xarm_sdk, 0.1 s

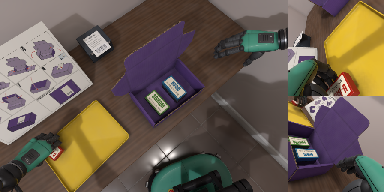R 559 -205 922, 14 23 -96, 49 83 26, 96, tips 15 -13 123, 21 106 124, 4 107 126, -12 107 122, -28 102 104. L 499 521 810, 21 14 -97, -53 85 1, 42, tips 16 -18 124, 21 -75 125, 4 -74 125, -13 -74 121, -28 -71 109. Base. Camera 375 173 1449, 30 -7 -95, -34 -94 -3
right.set_servo_cartesian([559.1, -205.3, 922.3, 164.7, 0.1, 149.4])
right.set_gripper_position(850)
right.move_thumb(14.9, -12.5, 122.9)
right.move_index(20.8, 106.3, 123.8)
right.move_middle(3.8, 106.8, 125.6)
right.move_ring(-12.2, 107.3, 121.7)
right.move_little(-27.7, 101.5, 103.8)
left.set_servo_cartesian([499.1, 521.5, 809.5, 179.7, 14.9, -147.8])
left.set_gripper_position(372)
left.move_thumb(15.6, -17.5, 124.2)
left.move_index(20.6, -74.6, 125.4)
left.move_middle(3.5, -74.4, 124.7)
left.move_ring(-12.6, -73.5, 121.3)
left.move_little(-27.9, -70.6, 109.1)
base.move(0.0, 0.0, 0.0)

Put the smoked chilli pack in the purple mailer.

right.set_servo_cartesian([558.5, -205.8, 922.4, 164.6, 0.2, 149.4])
right.move_thumb(15.2, -12.1, 123.1)
right.move_index(21.2, 106.8, 123.7)
right.move_middle(4.0, 107.5, 125.4)
right.move_little(-28.3, 103.8, 102.5)
left.set_servo_cartesian([498.1, 482.5, 842.1, 179.9, 14.4, -149.3])
left.set_gripper_position(240)
left.move_thumb(16.8, -40.2, 119.5)
left.move_index(20.5, -59.3, 122.3)
left.move_middle(3.7, -68.1, 123.0)
left.move_ring(-12.5, -70.4, 120.6)
left.move_little(-27.9, -70.4, 109.1)
